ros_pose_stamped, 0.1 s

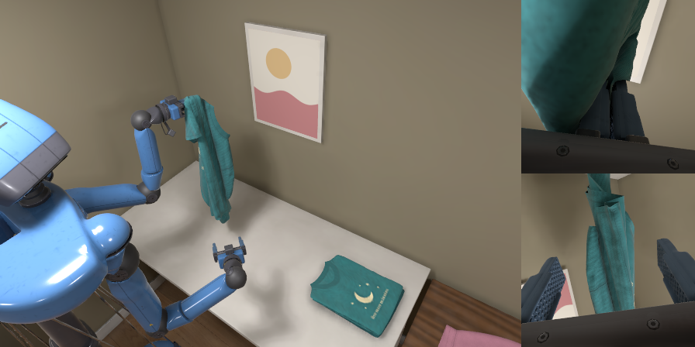R 468 -230 1164, 59 75 -31, -79 62 0, 94. L 678 42 1637, 98 -21 -4, 21 98 0, 7. Base. Camera -127 -966 2286, 58 51 -64, 61 -79 -8
right_pose: {position: {x: 0.4678, y: -0.2297, z: 1.1637}, orientation: {x: -0.355, y: 0.728, z: 0.257, w: 0.528}}
right_gripper: {position: 0.0938}
left_pose: {position: {x: 0.6779, y: 0.0415, z: 1.6373}, orientation: {x: 0.077, y: 0.718, z: -0.074, w: 0.688}}
left_gripper: {position: 0.0067}
base: {forward: 0.0000, left: 0.0000, turn_left: 0.000}

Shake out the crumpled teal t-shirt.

right_pose: {position: {x: 0.4677, y: -0.2297, z: 1.1638}, orientation: {x: -0.355, y: 0.728, z: 0.257, w: 0.528}}
left_pose: {position: {x: 0.6776, y: 0.0415, z: 1.6376}, orientation: {x: 0.077, y: 0.717, z: -0.075, w: 0.688}}
left_gripper: {position: 0.0004}
base: {forward: 0.0000, left: -0.0001, turn_left: 0.000}
